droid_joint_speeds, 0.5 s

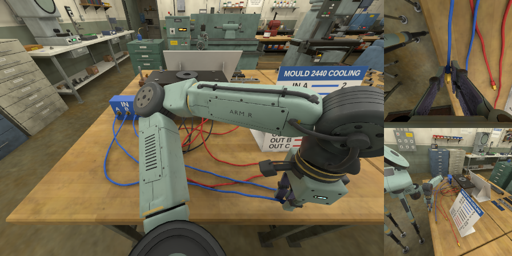R joints -4 108 53 135 -126 -93 -23, 295 -279 62, -6 -13 -99, 89 -45 0, 13. Torso joints 537. Base. Head -14 41. Camera 238 -21 404, 73 -19 -66, -25 -97 0

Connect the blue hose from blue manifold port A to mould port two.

[-0.48, -0.07, -0.21, -0.08, -0.09, -0.24, -0.19, 1.00, 0.000, 0.000, 0.000, 0.000, 0.00, 0.00]
